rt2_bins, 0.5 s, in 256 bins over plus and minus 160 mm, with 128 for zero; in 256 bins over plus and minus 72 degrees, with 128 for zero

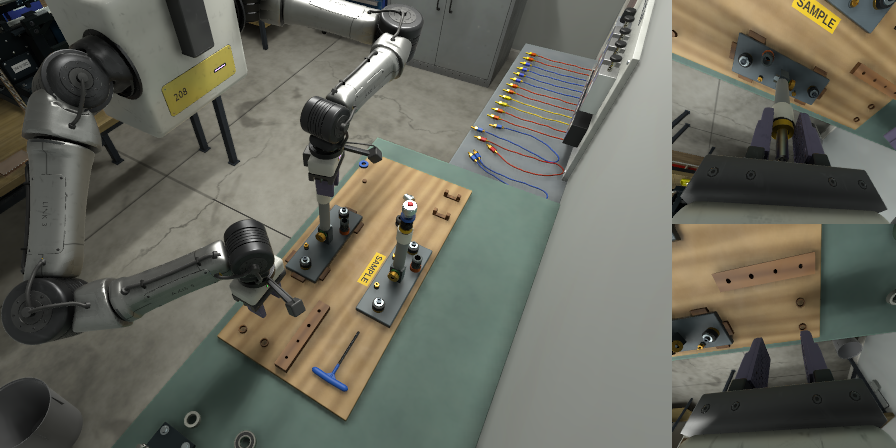R 425 -275 159, 0 1 -100, 0 -100 -1, 40. L 405 0 231, 0 -1 -100, 26 -97 1, 27. Base. Camera 754 -534 865, -33 54 -77, 86 51 -1

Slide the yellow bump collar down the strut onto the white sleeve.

0 128 128 128 128 128 128 146 128 128 128 128 128 128 142 128 128 128
